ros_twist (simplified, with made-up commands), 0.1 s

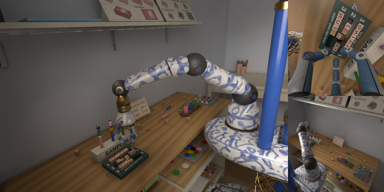R 423 464 96, -7 1 -100, 99 -8 -7, 27, tips 0 -22 146, 19 11 146, -18 11 147. Base. Camera -116 929 546, 64 -70 -32, -76 -65 -9

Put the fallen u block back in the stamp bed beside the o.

twist: {linear: {x: -0.020, y: 0.089, z: -0.044}, angular: {x: 0.01, y: 0.00, z: 0.22}}
gripper: {position: 0.027}
thumb: {thumb_x: 0.000, thumb_y: 0.000, thumb_z: 0.000}
index: {index_x: 0.000, index_y: 0.000, index_z: 0.000}
middle: {middle_x: 0.000, middle_y: 0.000, middle_z: 0.000}
cmd_vel: {linear: {x: 0.000, y: 0.000}, angular: {z: 0.00}}
